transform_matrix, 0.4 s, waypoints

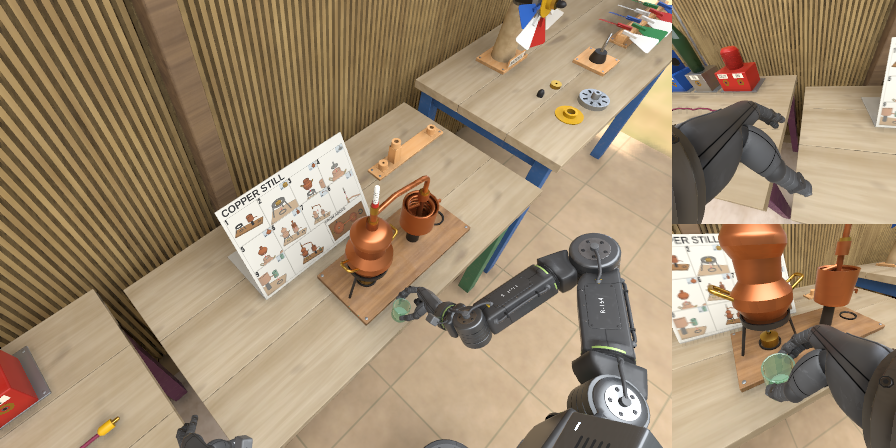R 481 -189 102, 47 48 -74, 71 -70 0, 38, tips 12 14 105, 20 64 105, 5 64 105, -9 36 47, -18 35 43. L 520 302 243, 26 -46 -85, -86 -51 0, 81, tips 12 10 103, 20 -88 105, 5 -89 105, -8 -34 56, -18 -33 50. Base. Camera 270 233 1099, 42 -39 -82, -68 -73 0
right matrix: 0.520 0.713 0.470 0.481 0.526 -0.701 0.482 -0.189 0.673 -0.003 -0.740 0.102; gripper: 0.038; thumb: 0.012 0.014 0.105; index: 0.020 0.064 0.105; middle: 0.005 0.064 0.105; ring: -0.009 0.036 0.047; little: -0.018 0.035 0.043
left matrix: 0.430 -0.863 0.265 0.520 -0.731 -0.505 -0.458 0.302 0.529 0.004 -0.849 0.243; gripper: 0.081; thumb: 0.012 0.010 0.103; index: 0.020 -0.088 0.105; middle: 0.005 -0.089 0.105; ring: -0.008 -0.034 0.056; little: -0.018 -0.033 0.050
base: 0.000 0.000 0.000

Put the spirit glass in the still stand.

right matrix: 0.657 0.475 0.585 0.504 0.349 -0.880 0.323 -0.347 0.668 -0.008 -0.744 0.094; gripper: 0.023; thumb: 0.014 0.028 0.103; index: 0.019 0.057 0.104; middle: 0.005 0.057 0.103; ring: -0.009 0.036 0.046; little: -0.018 0.034 0.044
left matrix: 0.431 -0.863 0.266 0.520 -0.732 -0.506 -0.457 0.302 0.529 0.002 -0.849 0.243; gripper: 0.080; thumb: 0.012 0.011 0.103; index: 0.020 -0.089 0.105; middle: 0.005 -0.090 0.105; ring: -0.008 -0.034 0.055; little: -0.018 -0.032 0.050
